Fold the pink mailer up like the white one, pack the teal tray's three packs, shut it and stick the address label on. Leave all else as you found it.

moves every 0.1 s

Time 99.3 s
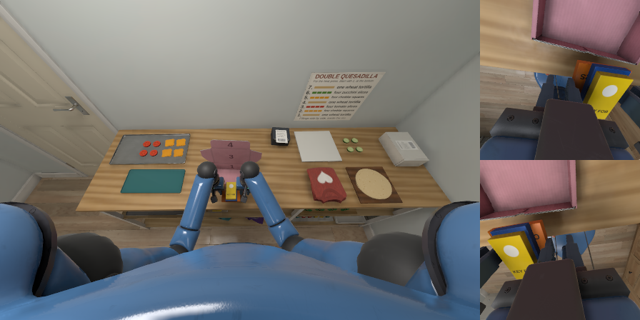C558 R503699323493600500600507500024e543654254 L468699323506600500600494500024e444655247 E500557

hold
hold
hold
hold
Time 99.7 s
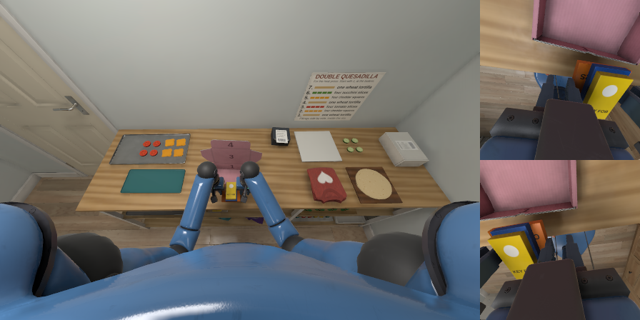C558 R503699323493600500600507500024e545654254 L469699323506600500600494500024e446655247 E500557

hold
R497499505 L503499505
R496499510 L502499510
R494498516 L501499516
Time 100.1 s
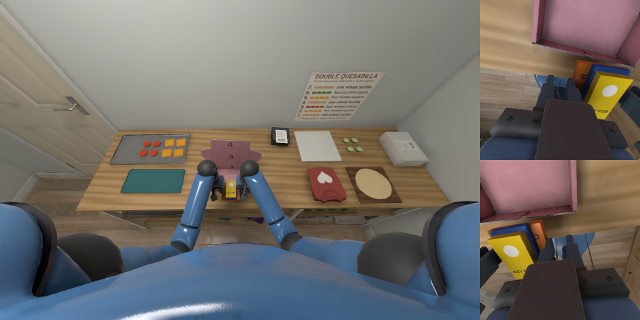C558 R503699326493600500600507500024e543654256 L468699326506600500600494500024e445655249 E500557

R493498521 L500499522500501498500
R493499525501501501500 L500499526500502498500
R494499527 L500499529
R494499529500501502500 L500500531500502499500
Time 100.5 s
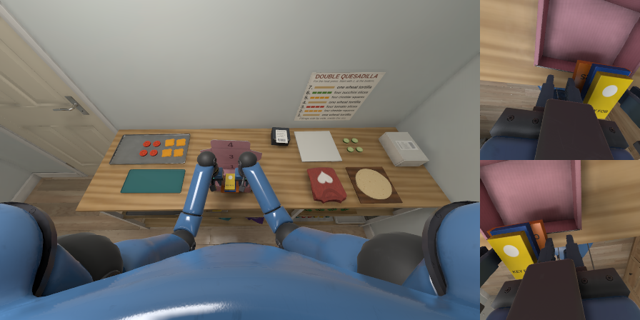C558 R501699337494600500600506499024e540651264 L467699338507600500600493498024e447653258 E500557

R493500531500502502500 L500501532
R494502530 L501502532
R495504528 L502504530500501498500
R496505526 L503506526
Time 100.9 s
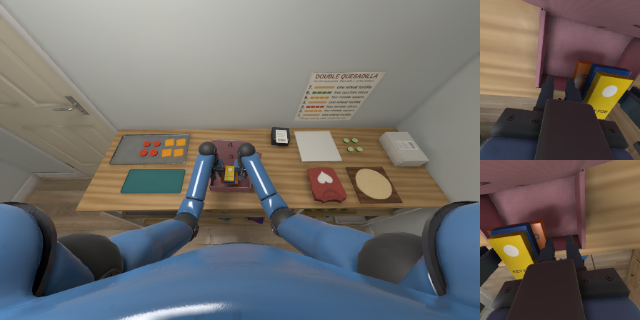C558 R500702349493600499600507497024e536647275 L466701351507600499600493497024e449650271 E500557

R497506522 L504506522
R497505517 L504505517501501499500
R497503512 L504503512
R497500506 L504501506
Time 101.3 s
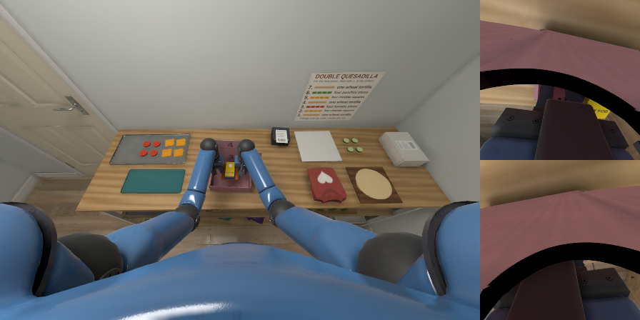C558 R501704356493600500600507497024e534644282 L466704357506600499600494496024e449647278 E500557

hold
L503499500
hold
hold
